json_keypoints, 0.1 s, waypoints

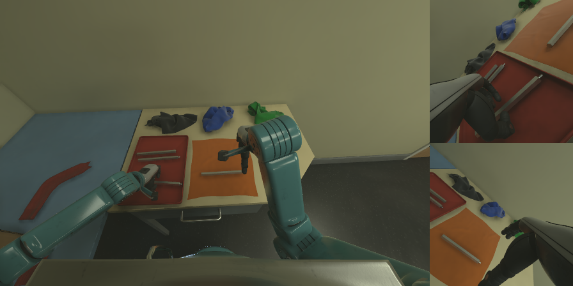R 400 -85 1024, 0 0 -100, 100 0 0, 96, tips 15 -12 123, 21 106 124, 4 106 125. L 397 240 817, 0 0 -100, -100 7 0, 14, tips 17 -27 106, 17 -68 108, 6 -43 75. Base. Head 0 52. Camera 121 0 1427, 62 0 -78, 0 -100 0
{"right": {"points": [400.5, -85.0, 1144.0, 342.4, -85.0, 1024.0, 458.4, -84.9, 1024.0], "thumb": [15.0, -12.0, 123.1], "index": [21.2, 105.6, 124.3], "middle": [4.0, 106.3, 125.3]}, "left": {"points": [397.8, 239.7, 936.6, 380.5, 241.0, 816.7, 414.5, 238.5, 816.6], "thumb": [17.1, -26.6, 106.2], "index": [17.3, -68.0, 107.6], "middle": [6.0, -43.5, 74.7]}, "base": [0.0, 0.0, 0.000], "head": [0.001, 0.900]}

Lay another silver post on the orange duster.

{"left": {"points": [398.6, 239.7, 926.6, 381.0, 240.8, 806.6, 415.8, 238.7, 806.5], "thumb": [17.0, -26.2, 106.1], "index": [17.2, -68.1, 107.7], "middle": [6.0, -43.8, 73.8]}, "base": [0.1, 0.4, -0.001], "head": [0.001, 0.886]}
